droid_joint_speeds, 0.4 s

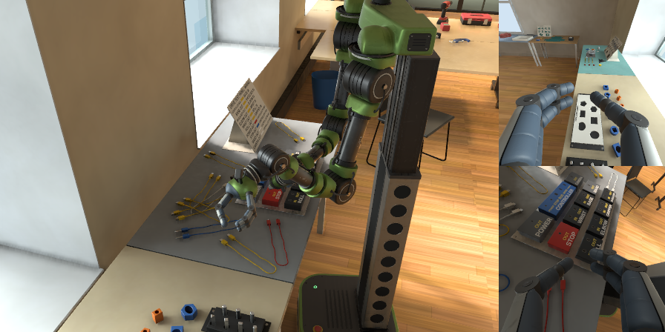R joints -60 6 86 -44 -98 -157, 338 -8 183, -8 -73 -68, -94 -17 29, 23, tips 0 -21 145, 12 20 146, -12 20 146. L joints 38 8 126 0 -63 100, 471 639 512, 15 92 -35, 98 -19 -8, 24, tips 0 21 145, 12 -20 146, -12 -20 146. Torso joints 838. Base. Camera 339 1579 1313, 7 -83 -55, -100 -8 -2

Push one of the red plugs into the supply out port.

[-0.01, -0.01, 0.01, 0.00, 0.00, 0.00, 0.81, 0.000, 0.000, 0.000, 0.000, 0.000, 0.000, 0.000, 0.000, 0.000, 0.00, 0.00, 0.01, 0.00, -0.01, 0.00, 0.81, 0.000, 0.000, 0.000, 0.000, 0.000, 0.000, 0.000, 0.000, 0.000, 0.000, 0.122, -0.088, 0.478]
